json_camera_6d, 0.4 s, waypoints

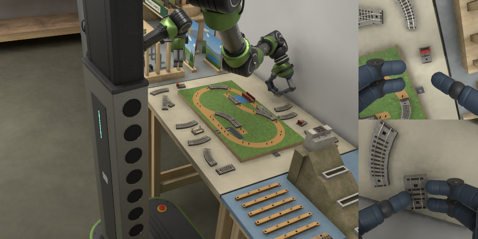R 441 -115 1596, -2 84 54, -77 -36 52, 16, tips 0 -16 129, 12 16 131, -12 16 131. L -8 -246 1610, -4 83 55, -5 -56 83, 28, tips 0 23 130, 12 -22 131, -12 -22 131. Base. Camera 1663, 4 -83 -55
{"right": {"position": [0.441, -0.115, 1.596], "rotation": [-0.636, 0.409, -0.654, -0.771, -0.360, 0.525], "gripper": 0.016, "thumb": [0.000, -0.016, 0.129], "index": [0.012, 0.016, 0.131], "middle": [-0.012, 0.016, 0.131]}, "left": {"position": [-0.008, -0.246, 1.610], "rotation": [-0.998, -0.008, -0.061, -0.046, -0.556, 0.830], "gripper": 0.028, "thumb": [0.000, 0.023, 0.130], "index": [0.012, -0.022, 0.131], "middle": [-0.012, -0.022, 0.131]}, "base": [0.000, 0.000, 0.000]}

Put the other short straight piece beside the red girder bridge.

{"right": {"position": [0.387, -0.113, 1.559], "rotation": [-0.142, 0.546, -0.826, -0.990, -0.094, 0.109], "gripper": 0.001, "thumb": [0.000, -0.009, 0.125], "index": [0.012, 0.009, 0.127], "middle": [-0.012, 0.009, 0.128]}, "left": {"position": [-0.008, -0.246, 1.610], "rotation": [-0.998, -0.008, -0.061, -0.046, -0.557, 0.829], "gripper": 0.028, "thumb": [0.000, 0.023, 0.130], "index": [0.012, -0.022, 0.131], "middle": [-0.012, -0.022, 0.131]}, "base": [0.000, 0.000, 0.000]}
